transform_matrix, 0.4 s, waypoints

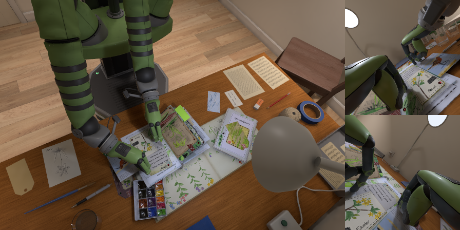R 765 -222 35, 45 22 -86, 73 46 50, 0, tips 22 48 91, 15 42 144, 7 34 81. L 678 -135 27, 50 -9 -86, -84 19 -51, 0, tips 22 -48 92, 15 -41 144, 7 -34 81. Camera 918 -281 734, -37 32 -87, 50 86 10
right matrix: -0.509 0.731 0.454 0.765 0.859 0.462 0.220 -0.222 -0.049 0.502 -0.863 0.035; gripper: 0.000; thumb: 0.022 0.048 0.091; index: 0.015 0.042 0.144; middle: 0.007 0.034 0.081
left matrix: -0.214 -0.838 0.502 0.678 -0.977 0.194 -0.091 -0.135 -0.021 -0.510 -0.860 0.027; gripper: 0.000; thumb: 0.022 -0.048 0.092; index: 0.015 -0.041 0.144; middle: 0.007 -0.034 0.081

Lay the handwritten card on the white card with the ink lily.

right matrix: -0.509 0.732 0.453 0.766 0.860 0.462 0.219 -0.222 -0.049 0.501 -0.864 0.034; index: 0.014 0.042 0.144
left matrix: -0.214 -0.838 0.501 0.687 -0.977 0.196 -0.089 -0.135 -0.024 -0.509 -0.861 0.026; index: 0.014 -0.043 0.145; middle: 0.006 -0.034 0.081
